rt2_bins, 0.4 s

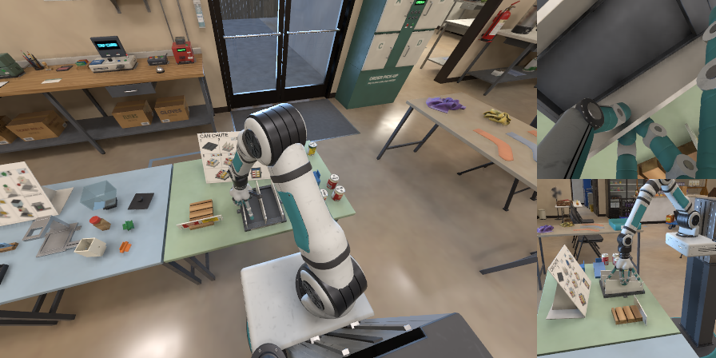R 531 172 83, 4 5 -100, 1 100 5, 2, tips 0 -7 146, 100 -32 140, 6 8 148, -5 7 147, -100 -32 140. Base. Camera 17 169 879, 61 -16 -77, -26 -97 0

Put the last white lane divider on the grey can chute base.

0 130 128 122 129 129 128 243 128 128 127 128 128 128 128 128 129 129 128 127 128 128 128 128 128 128
